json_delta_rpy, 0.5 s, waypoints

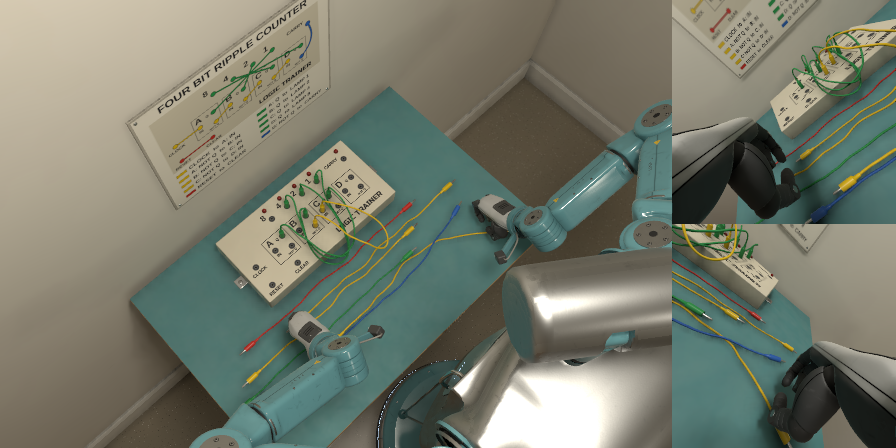R 319 -272 32, 0 0 -100, 97 -26 0, 4, tips 17 33 107, 18 61 108, 7 43 74. L 391 191 90, 1 0 -100, -100 -8 0, 4, tips 18 -33 106, 18 -61 107, 6 -43 75. Base. Camera 151 345 1387, 27 -26 -93, -69 -73 0

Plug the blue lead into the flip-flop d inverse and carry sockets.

{"right": {"position": {"x": 73.2, "y": 27.1, "z": 23.0}, "rotation": {"roll": 0.0, "pitch": -0.1, "yaw": 21.4}, "grip": 0.05, "thumb": {"thumb_x": 0.0, "thumb_y": 0.7, "thumb_z": -0.3}, "index": {"index_x": 0.0, "index_y": -0.2, "index_z": 0.0}, "middle": {"middle_x": 0.0, "middle_y": -0.3, "middle_z": -0.2}}, "left": {"position": {"x": 0.1, "y": 0.0, "z": 0.0}, "thumb": {"thumb_x": 0.3, "thumb_y": -0.6, "thumb_z": 0.1}, "index": {"index_x": -0.1, "index_y": 0.0, "index_z": -0.1}, "middle": {"middle_x": 0.3, "middle_y": 0.0, "middle_z": -0.6}}, "base": {"forward": -0.1, "left": 0.0, "turn_left": 0.0}}
